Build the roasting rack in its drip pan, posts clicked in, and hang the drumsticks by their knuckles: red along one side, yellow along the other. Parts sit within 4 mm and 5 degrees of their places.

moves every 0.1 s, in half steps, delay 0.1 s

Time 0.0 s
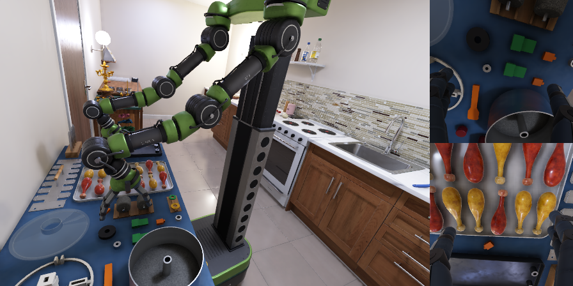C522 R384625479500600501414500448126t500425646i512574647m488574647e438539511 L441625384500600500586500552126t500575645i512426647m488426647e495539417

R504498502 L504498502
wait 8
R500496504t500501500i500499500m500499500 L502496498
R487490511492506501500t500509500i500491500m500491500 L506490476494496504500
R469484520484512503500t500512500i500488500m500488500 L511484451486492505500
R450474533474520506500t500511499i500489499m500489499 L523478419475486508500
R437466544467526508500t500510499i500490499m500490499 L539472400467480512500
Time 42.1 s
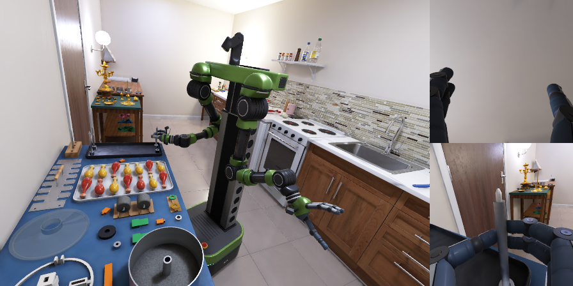C522 R410631578420500560560499580005t500489628i512511629m488511630e524614619 L614614376548492412503600493126t500575645i512426647m488426647e550639493

hold
hold
hold
hold
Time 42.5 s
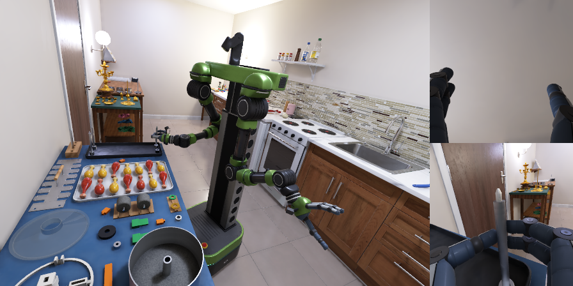C522 R410632579420500560560499580005t500489628i512511629m488511630e525614618 L614614376548492412503600493126t500575645i512426647m488426647e550639493

R500510500t500515490i500486490m500486491
R500520500t500523481i500480485m500479485
R500528500t500523480i500480485
R500532500t500519483i500486492m500484490
R502536498t500515487i500488496m500487493
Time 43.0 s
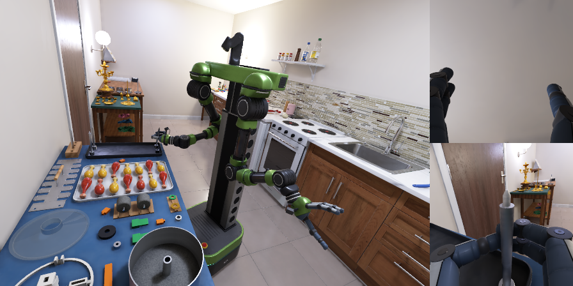C522 R409634579420500560560499580000t500500622i512502622m488502624e525615618 L614614376547492412504600493126t500575645i512426647m488426647e550639493

R504534498t500515489
R504526500t500515488i500488495m500487493
Rt500516487i500488494m500486492
Rt500516486i500487493
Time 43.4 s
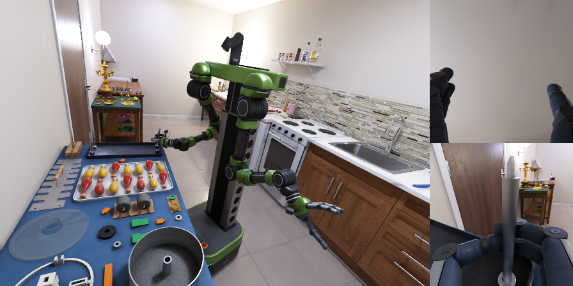C522 R409639578420500560560499580000t500502622i512500625m488500625e524616617 L614614375548492412504600493126t500575645i512426647m488426647e550639493

Rt500507496i500496499m500494498
Rt500497504i500503504m500502503
Rt500492507i500506505m500506505
R502504500i500505504
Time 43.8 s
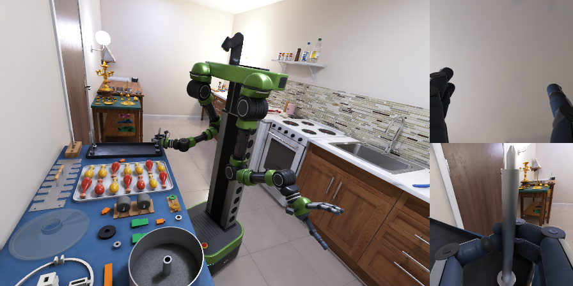C522 R410639578420500560560499580000t500502624i512499627m488498627e523616617 L614614375548492412504600493126t500575645i512426647m488426647e550639493

R500510500
Rt500520480i500483486m500482485
R498508500t500494504i500504502m500504502
Ri500505503
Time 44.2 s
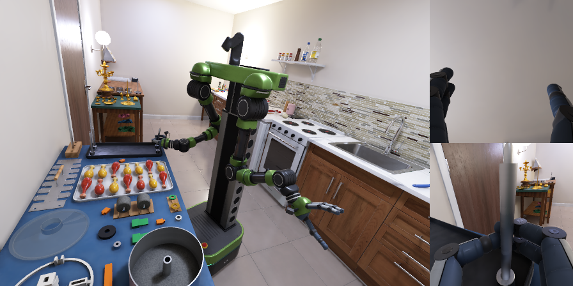C522 R410640578420500560560499580000t500502625i512499628m488499628e523616617 L614614376548492412503600493126t500575645i512426647m488426647e550639493

hold
Ri500505502m500505502
Rt500493503i500505502
Rt500492503m500505502
hold
Rt500493503
hold
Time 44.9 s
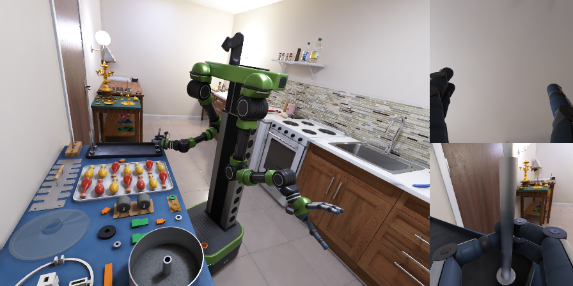C522 R410641578420500560560499580000t500500624i512500628m488500628e523616617 L614614376548492412503600493126t500575645i512426647m488426647e550639493

Rt500493503i500506503m500506503
Rt500492503
Rm500507503
Ri500507504
Rt500493503
hold
Rt500492503i500508504m500508504
hold
Rt500492503
Rt500489503i500512505m500512505
Rt500481504i500520506m500520506
Rt500475504i500525505m500526505
Rt500483502
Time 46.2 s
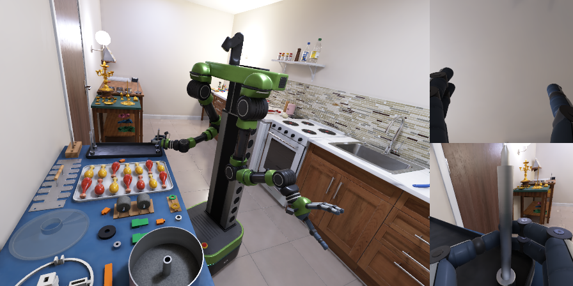C522 R410641578420500560560499580002t500489626i512509631m488509631e523616617 L614614376548492412503600493126t500575645i512426647m488426647e550639493

Rt500492501i500508500m500508500
Rt500499501i500502499m500502499
R506492498500500504500i500499499m500499499
R512484497501500510500t500502501
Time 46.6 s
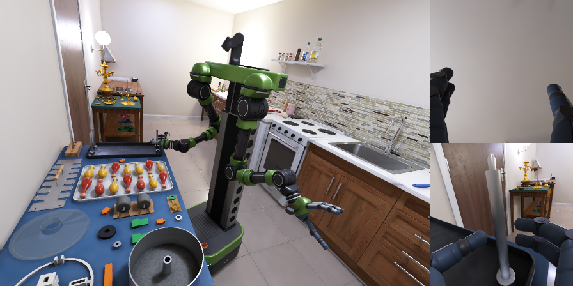C522 R410641578420500560560499580034t500474628i512525632m488525632e523616617 L614614376548492412503600493126t500575645i512426647m488426647e550639493

R518476493501500514500i500498499m500498499
R522474493503500516500
R523472491503500518500t500501500
R522472493503500518500
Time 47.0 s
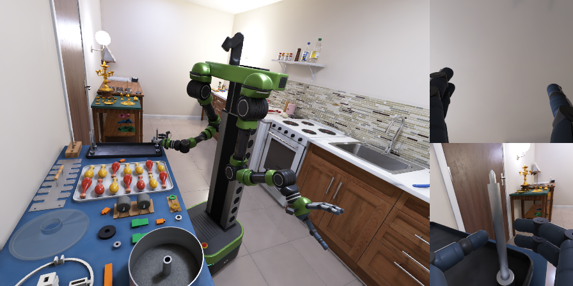C522 R412638577420495560560502580030t500476629i512523631m488523631e518615623 L614614376548492412503600493126t500575645i512426647m488426647e550639493

R516478495t500501501i500499500m500499500
R510486497
Rt500502501i500499500m500499500
hold
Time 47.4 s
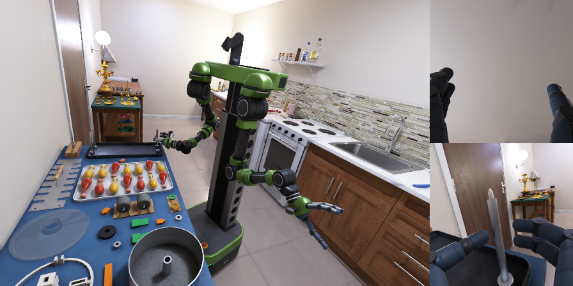C522 R415634576421488560560506580028t500477629i512522631m488522631e511615628 L614614376548492412504600493126t500575645i512426647m488426647e550639493

Rt500501500
hold
hold
hold
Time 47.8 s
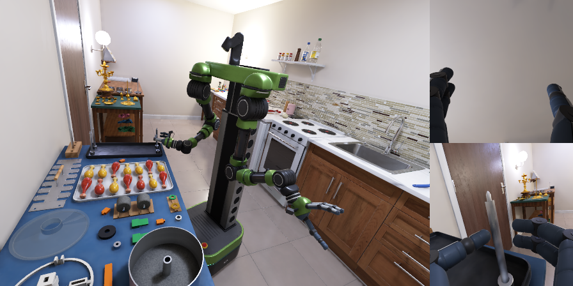C522 R415634576421488560560506580026t500478630i512522631m488522631e510615628 L614614376548492412503600493126t500575645i512426647m488426647e550639493

hold
hold
hold
hold
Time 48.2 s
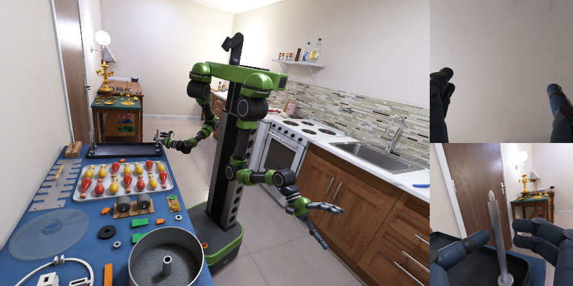C522 R415634576421488560560506580026t500478630i512522631m488522631e510615628 L614614376548492412503600493126t500575645i512426647m488426647e550639493

hold
hold
hold
hold
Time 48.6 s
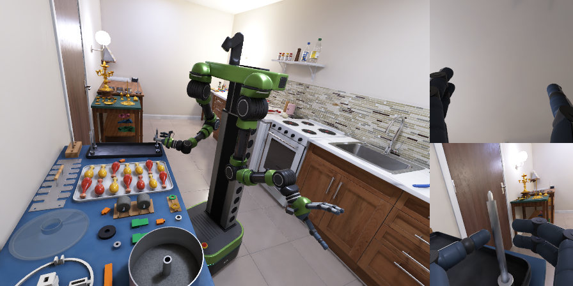C522 R415634576421488560560506580026t500478630i512522631m488522631e510615628 L614614376548492412503600493126t500575645i512426647m488426647e550639493

hold
hold
hold
hold
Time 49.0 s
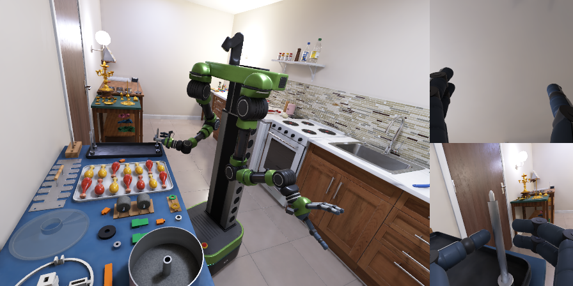C522 R415634576421488560560506580026t500478630i512522631m488522631e510615628 L614614376548492412503600493126t500575645i512426647m488426647e550639493

hold
hold
hold
hold
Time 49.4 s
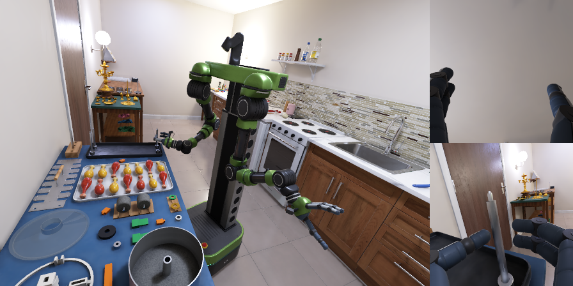C522 R415634576421488560560506580026t500478630i512522631m488522631e510615628 L614614376548492412503600493126t500575645i512426647m488426647e550639493

hold
hold
hold
hold
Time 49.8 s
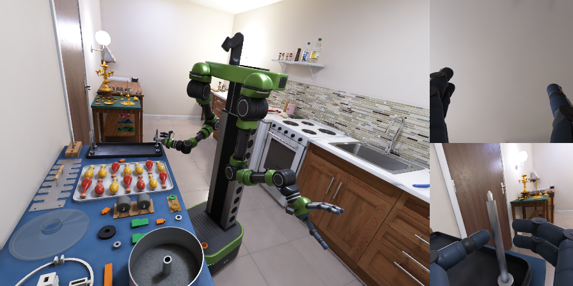C522 R415634576421488560560506580026t500478630i512522631m488522631e510615628 L614614376548492412503600493126t500575645i512426647m488426647e550639493

hold
hold
hold
hold
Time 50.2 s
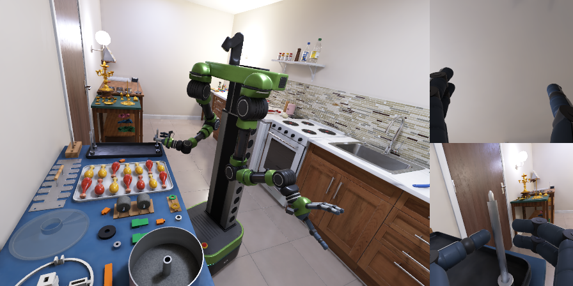C522 R415634576421488560560506580026t500478630i512522631m488522631e510615628 L614614376548492412503600493126t500575645i512426647m488426647e550639493

hold
hold
hold
R494500502498500494500
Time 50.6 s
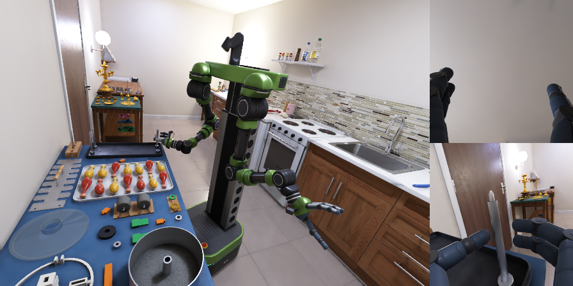C522 R415634576421488560560506580026t500478630i512522631m488522631e510615628 L614614376548492412503600493126t500575645i512426647m488426647e550639493

R490500501497500486500
R486498503495500480500
R486498503495500478500
R490498501497500484500
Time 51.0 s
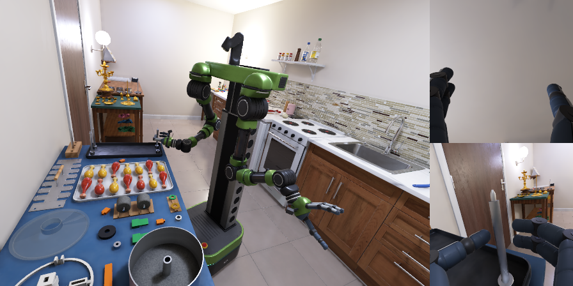C522 R414634577420493560560503580026t500478630i512522631m488522631e513615627 L614614376548492412504600493126t500575645i512426647m488426647e550639493

hold
hold
hold
hold
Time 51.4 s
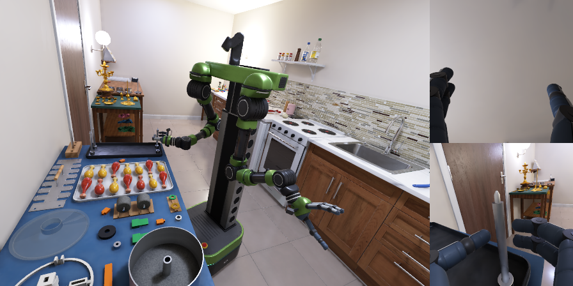C522 R413634577420499560560500580026t500478630i512522631m488522631e516614626 L614614376548492412503600493126t500575645i512426647m488426647e550639493

hold
hold
hold
Rt500505500i500495500m500495500
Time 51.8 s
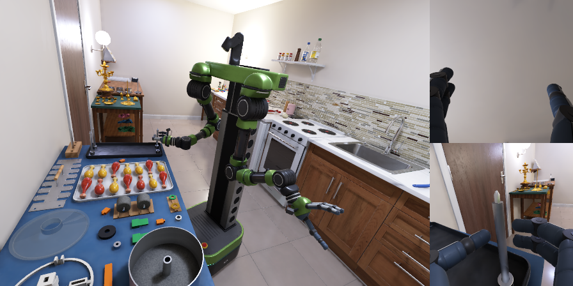C522 R413634577420499560560500580026t500478630i512522631m488522631e516614626 L614614376548492412503600493126t500575645i512426647m488426647e550639493

hold
Rt500505500i500494500m500495500
Rt500505500i500494500m500494500
Rt500505500i500494500m500495500
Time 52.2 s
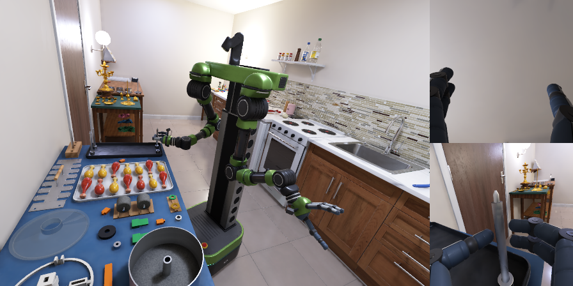C522 R413634577420499560560500580017t500483630i512517631m488517631e516614626 L614614376548492412503600493126t500575645i512426647m488426647e550639493

Rt500505500i500494500m500494500
Ri500494500m500494500
Rt500502499i500498499m500498499
Rt500507495i500495496m500496496
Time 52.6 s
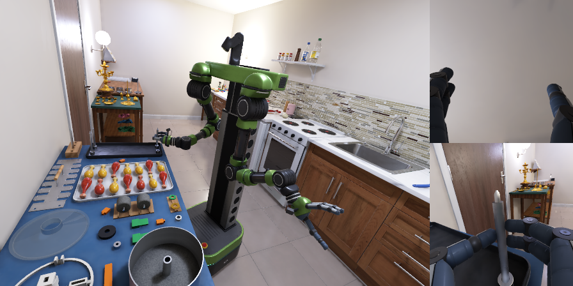C522 R413634577420499560560500580008t500486631i512512632m488512632e516614626 L614614376548492412503600493126t500575645i512426647m488426647e550639493

Rt500511492i500492494m500493495
Rt500513491i500490494m500491495
Rt500511493i500491495
hold
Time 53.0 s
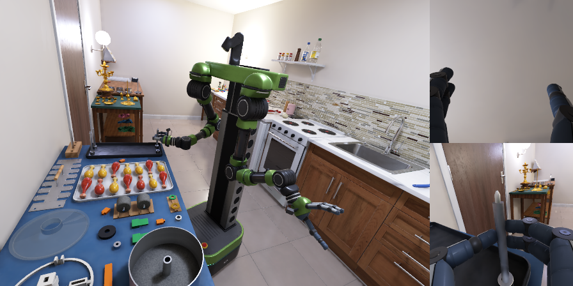C522 R413634577420499560560500580006t500488628i512511631m488511630e516614626 L614614376548492412503600493126t500575645i512426647m488426647e550639493

Ri500490495
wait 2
R498510502498500498500t500513492i500488493m500489494
R496520502496500496500t500521484i500482488m500482489
R496530502496500494500t500525478i500478484m500479485
R496538504497500492500t500524479
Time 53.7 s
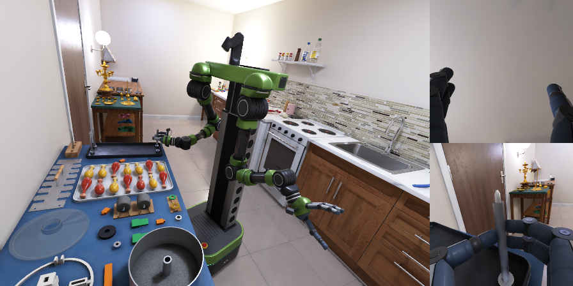C522 R413634577420500560560500580005t500489628i512511630m488511630e516614625 L614614376548492412503600493126t500575645i512426647m488426647e550639493

R496538504t500524479i500478485
hold
Rt500523480m500478485
hold
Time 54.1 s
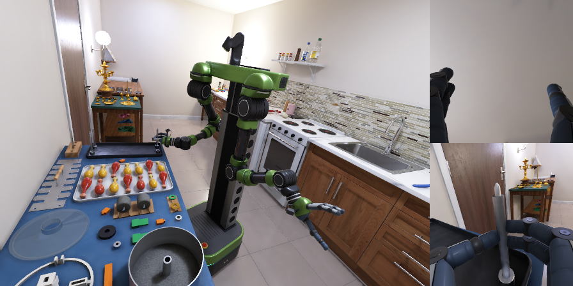C522 R412636576420503560560500580004t500490626i512512630m488512630e518615624 L615614375548492412503600493126t500575645i512426647m488426647e550639493

hold
hold
R498510504
R498496506t500520485
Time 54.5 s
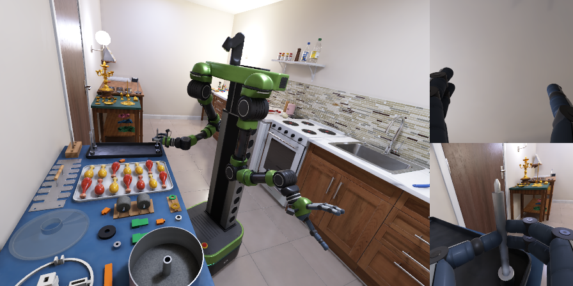C522 R412637576420503560560500580002t500492623i512512631m488512631e517615624 L615615375548493412503600493126t500575645i512426647m488426647e550639493

R498494506
hold
R498494504
hold
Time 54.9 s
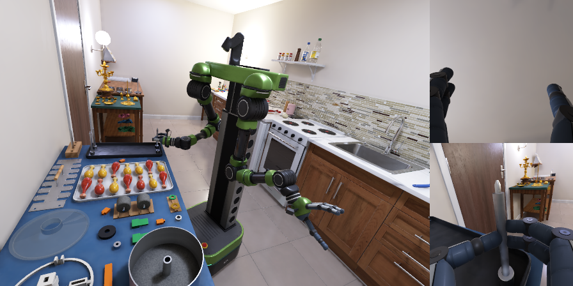C522 R412636577420504560560499580002t500492623i512512631m488512631e517614625 L614614375548492412504600493126t500575645i512426647m488426647e550640493

hold
hold
R500500500500500500500
hold
hold
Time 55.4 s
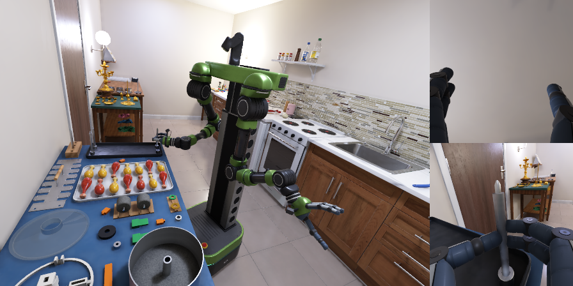C522 R412636577420504560560499580002t500492624i512512631m488512631e517614625 L614614375547492412504600493126t500575645i512426647m488426647e550639493

hold
Rt500513491i500485491m500486491
R500500502t500502499i500497499m500497499
Rt500499500i500501500m500501500
Rt500498500i500502500m500502500
Rt500497500i500503499m500503499
Rt500493501i500506499m500506499
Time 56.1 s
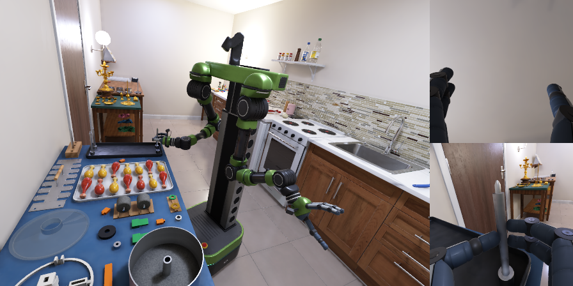C522 R412636577420504560560499580007t500490624i512514631m488514631e517614625 L614614375548492412503600493126t500575645i512426647m488426647e550639493

Rt500489504i500506499m500506499
Rt500488505
Rt500495504i500502500m500502500
hold
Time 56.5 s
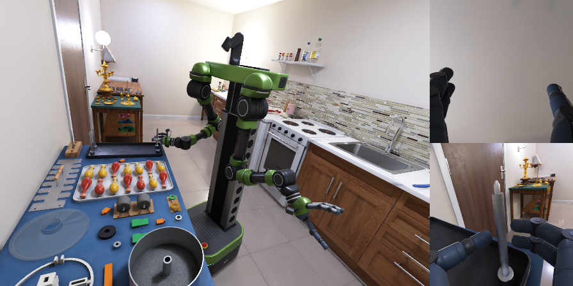C522 R412636577420504560560499580024t500479628i512520630m488520630e517614625 L614614376548492412503600493126t500575645i512426647m488426647e550639493

R504498498
R513496491
R524494478
R533494458
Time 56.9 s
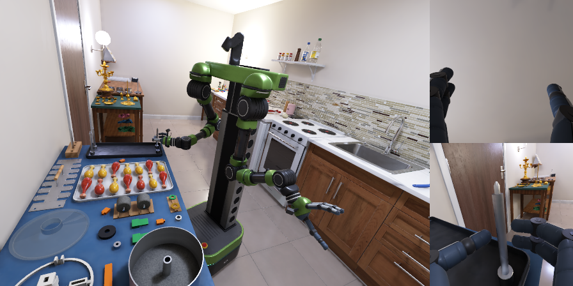C522 R413636576420504560560499580024t500479629i512520630m488520630e515614626 L614614375548492412503600493126t500575645i512426647m488426647e550639493

R524494437500502500500
R490490415500504500500
R448488402498506500500
R414482402498508500500
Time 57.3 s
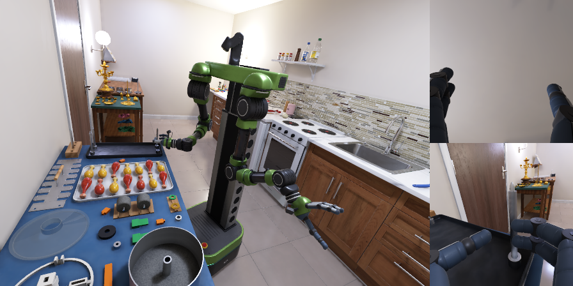C522 R415635566421504561561499579024t500479629i512520630m488520630e496619629 L614614376548492412504600493126t500575645i512426647m488426647e550639493

R394480409498506500500
R381478416498506500500
R375480421496504500500
R371480425
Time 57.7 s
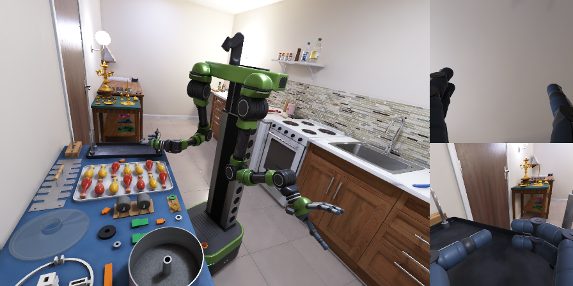C522 R399632551424505564564500576024t500479629i512520630m488520630e497631606 L614614375548492412503600493126t500575645i512426647m488426647e550639493

R371482427496502500500
R370480429
R370480431498502498500
R370480435498502498500
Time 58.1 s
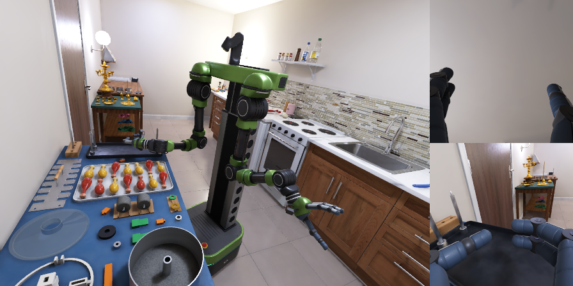C522 R379629540425506566566501575024t500479629i512520630m488520630e488638584 L614614375547492412504600493126t500575645i512426647m488426647e550639493

R368482435
R368484435498500500500
R370488435498500500500
R372490433498500500500
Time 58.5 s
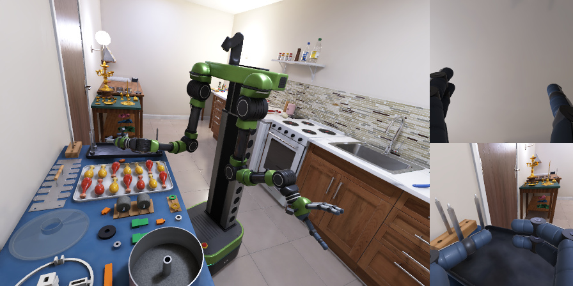C522 R358627529426506567567501574024t500479629i512520630m488520630e473639567 L614614375547492412504600493126t500575645i512426647m488426647e550639493

R372496433498502500500
R370502433500502500500
R370510439502502502500
R367520451504500502500
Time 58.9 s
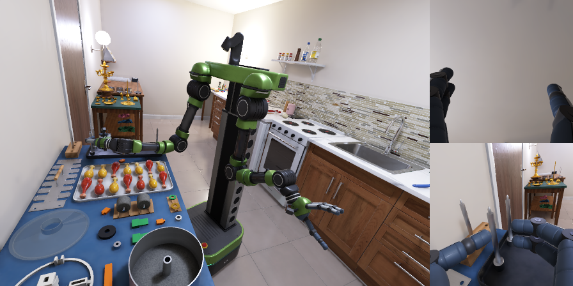C522 R337626518427506569569501573024t500479629i512520630m488520630e456634552 L614614375547492412504600493126t500575645i512426647m488426647e550639493

R370530467506500502500
R378536490506498502500
R395538509506498504500
R418534523
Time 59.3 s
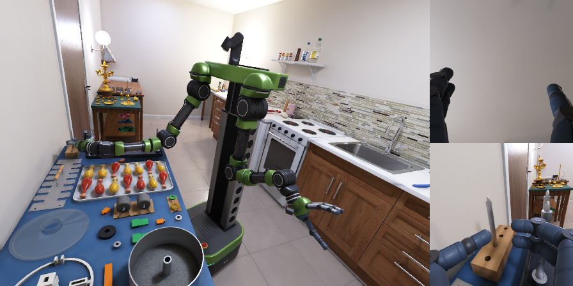C522 R317630513428502569569500572024t500479629i512520630m488520630e439624541 L614614375547492412504600493126t500575645i512426647m488426647e550639493

R442526524502496502500
R469516518
hold
R496502506
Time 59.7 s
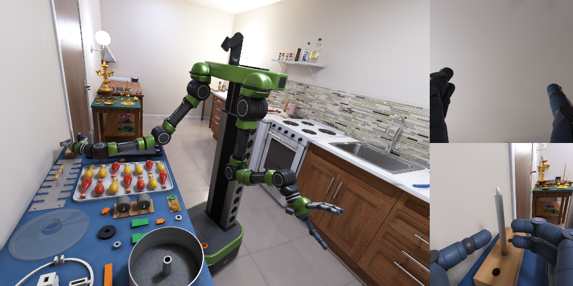C522 R308634516427500568568500573024t500479629i512520630m488520630e430618539 L614614375547492412504600493126t500575645i512426647m488426647e550639493

hold
R500498502
R500498502
R489496513
R474494530
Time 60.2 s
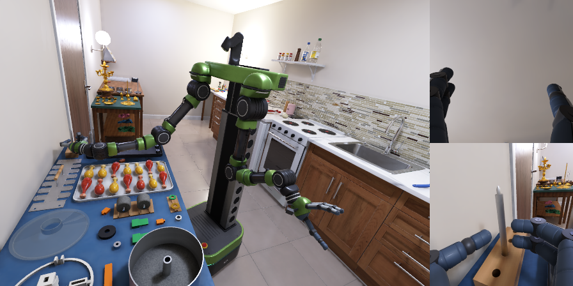C522 R307634516427500568568500573024t500479629i512520630m488520630e430618539 L614614375548492412504600493126t500575645i512426647m488426647e550639493

R463492542
R459494543
R470498532
R483498519
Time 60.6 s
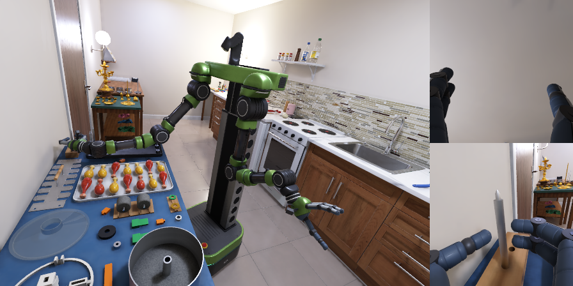C522 R302634521427500568568500573024t500479629i512520630m488520630e427617541 L614614375547492412504600493126t500575645i512426647m488426647e550639493

hold
hold
hold
hold
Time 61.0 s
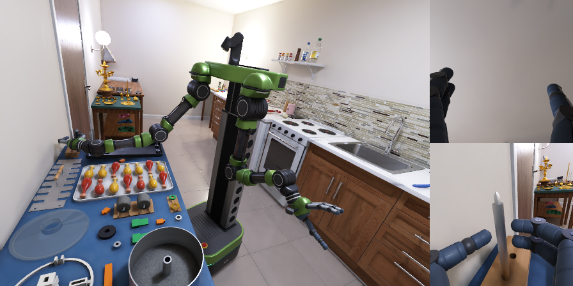C522 R300634523427500568568500573024t500479629i512520630m488520630e426616541 L614614375548492412504600493126t500575645i512426647m488426647e550639493

hold
hold
R504496502
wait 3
Rt500502500i500498500m500498500
Rt500505500i500495500m500495500
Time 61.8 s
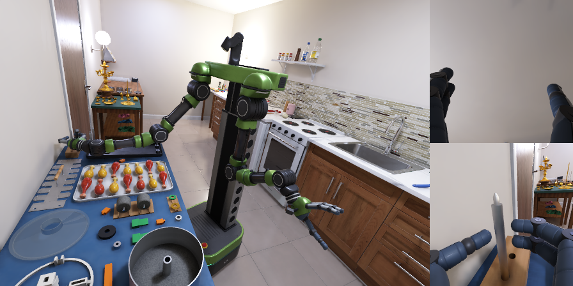C522 R300633523427500568568500573024t500479629i512520630m488520630e426616542 L614614375548492412504600493126t500575645i512426647m488426647e550639493

hold
Rt500505500i500495500m500495500
Rt500505500i500495500m500495500
Rt500504500i500495500m500495500
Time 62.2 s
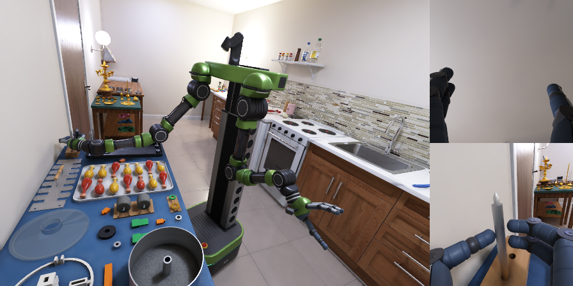C522 R300633523427500568568500573013t500485629i512515630m488515630e426616542 L614614375548492412504600493126t500575645i512426647m488426647e550639493

Rt500505500i500495500m500495500
Rt500501499i500499499m500499499
Rt500506496i500496497m500496497
Rt500510493i500493495m500493495
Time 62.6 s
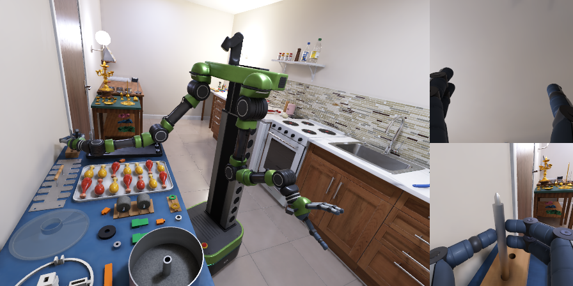C522 R300633523427500568568500573009t500487630i512512631m488512631e426616542 L614614375548492412504600493126t500575645i512426647m488426647e550639493

Rt500511492i500492495m500492495
R502482502i500491496m500491496
R502460502t500510495
R504438500t500509495i500491496
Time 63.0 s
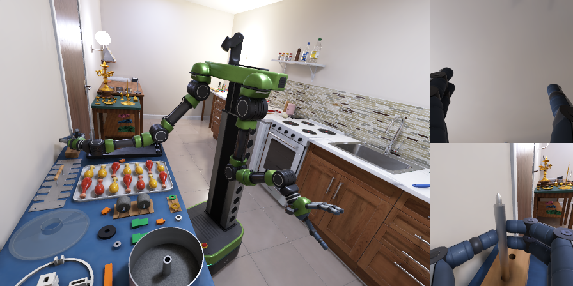C522 R300632523427500568568500573006t500489627i512512630m488512630e426617542 L614614375548492412504600493126t500575645i512426647m488426647e550639493

R506426498m500491495
R527416492500500502500
R553412484500500504500
R586418478500498506500
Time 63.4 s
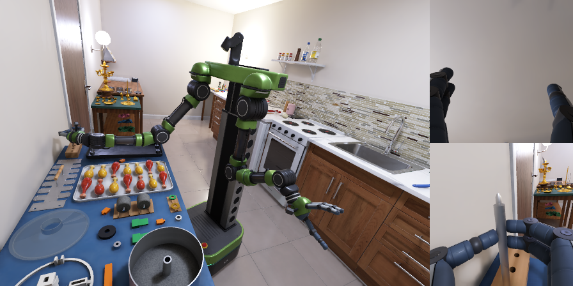C522 R302621522427500568568500573006t500489627i512512630m488512630e428618542 L614614375548492412504600493126t500575645i512426647m488426647e550639493

R612432477499498508500
R629454485499496508500
R639474495497496508500
R644492510498494506500
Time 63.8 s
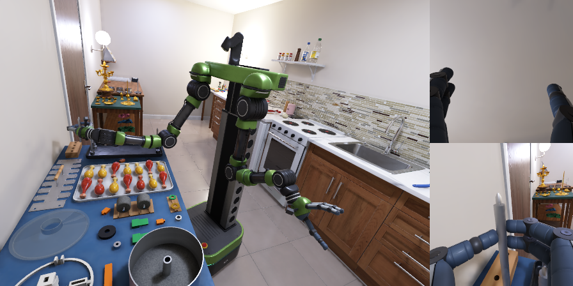C522 R319611519426498567567503574006t500489627i512512630m488512630e439626545 L614614375548492412504600493126t500575645i512426647m488426647e550639493

R645504520500494506500
R644512530500494506500
R642514536500494506500
R639516543500492504500
